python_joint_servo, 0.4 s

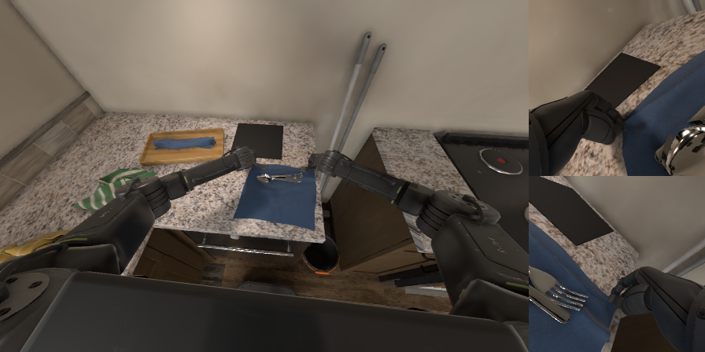R joints 58 35 -83 83 27 -51 65, 608 -148 941, 6 0 -100, 100 4 6, 0, tips 12 48 100, 20 43 102, 2 46 104, -10 47 102, -23 49 92. L joints 50 25 -73 76 18 -55 63, 618 108 926, 8 0 -100, -100 0 -8, 0, tips 17 -39 102, 18 -50 106, 4 -42 102, -10 -43 102, -23 -44 92. Torso joints 882. Base. Head 6 54. Camera 127 7 1542, 58 6 -81, 10 -100 0
right.servo_j([1.004, 0.605, -1.456, 1.444, 0.470, -0.898, 1.139])
right.gripper.move(0.000)
right.move_thumb(0.012, 0.048, 0.100)
right.move_index(0.020, 0.043, 0.102)
right.move_middle(0.002, 0.046, 0.104)
right.move_ring(-0.010, 0.047, 0.102)
right.move_little(-0.023, 0.049, 0.092)
left.servo_j([0.871, 0.441, -1.270, 1.325, 0.317, -0.965, 1.101])
left.gripper.move(0.000)
left.move_thumb(0.017, -0.039, 0.102)
left.move_index(0.018, -0.050, 0.106)
left.move_middle(0.004, -0.042, 0.102)
left.move_ring(-0.010, -0.043, 0.102)
left.move_little(-0.023, -0.044, 0.092)
torso.move(0.882)
base.move(0.000, 0.000, 0.000)
head.move(0.100, 0.948)

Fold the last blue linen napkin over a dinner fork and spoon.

right.servo_j([1.012, 0.605, -1.457, 1.451, 0.505, -0.917, 1.121])
right.gripper.move(0.018)
right.move_thumb(0.011, 0.025, 0.106)
right.move_index(0.021, 0.053, 0.104)
right.move_middle(0.003, 0.054, 0.105)
right.move_ring(-0.010, 0.053, 0.102)
right.move_little(-0.023, 0.055, 0.092)
left.servo_j([0.871, 0.439, -1.271, 1.320, 0.318, -0.962, 1.100])
left.move_thumb(0.017, -0.064, 0.086)
left.move_index(0.016, -0.029, 0.096)
left.move_middle(0.004, -0.039, 0.100)
